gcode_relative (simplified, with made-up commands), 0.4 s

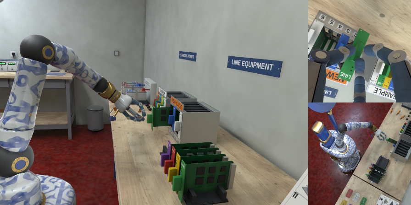R 514 296 99, 78 -1 -63, 1 100 0, 17, tips 0 -17 146, 14 8 147, -15 9 147. Base. Camera 313 -689 432, 25 94 -25, 97 -24 5

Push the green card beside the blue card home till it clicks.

G91 G1 X7.2 Y-0.1 Z-1.4 A0.0 B-0.2 C0.0 S11.2
M100 (thumb) 0.0 5.0 0.0
M100 (index) -3.6 -2.1 0.1
M100 (middle) 4.8 -2.8 0.2
